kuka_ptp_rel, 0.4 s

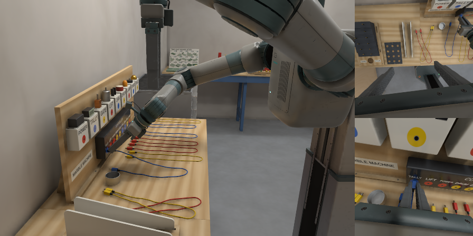R joints 67 34 -91 104 22 -75 88, 732 -167 85, 70 -8 -71, -11 -99 0, 12. L joints 116 44 -88 107 -66 103 -114, 532 228 456, 0 0 -100, 0 -100 0, 128. Torso joints 786. Base. Camera 492 925 583, -2 -95 -31, -100 2 1

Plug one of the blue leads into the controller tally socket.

R: PTP_REL {A1 -0.06, A2 -0.01, A3 0.03, A4 -0.13, A5 0.18, A6 0.25, A7 -0.18}
R: GRIP(23.7)
L: PTP_REL {A1 -0.04, A2 -0.03, A3 -0.02, A4 -0.08, A5 -0.03, A6 0.00, A7 -0.06}
SET_base({forward -0.4, left 0.0, turn_left -0.01})
